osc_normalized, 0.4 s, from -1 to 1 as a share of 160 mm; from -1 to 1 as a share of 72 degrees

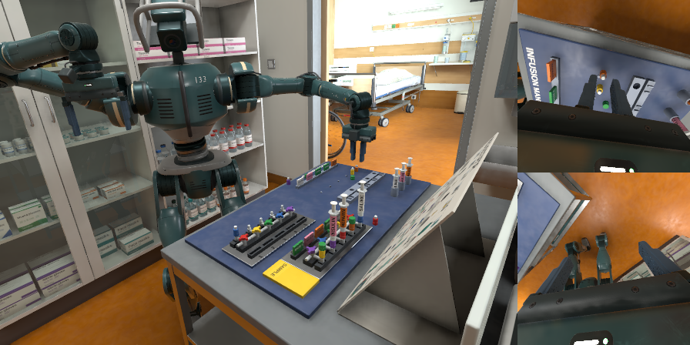R 361 -208 312, 0 0 -100, 0 -100 0, 110. L 216 595 67, 0 0 -100, 84 55 0, 24. Base. Camera 1189 12 465, -91 19 -37, 23 97 -7

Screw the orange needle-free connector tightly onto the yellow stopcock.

[0.000, 0.000, 0.000, 0.000, 0.000, 0.000, -1.00, -0.002, 0.003, -0.013, -0.004, -0.002, 0.005, 0.57, 0.000, 0.000, 0.000]
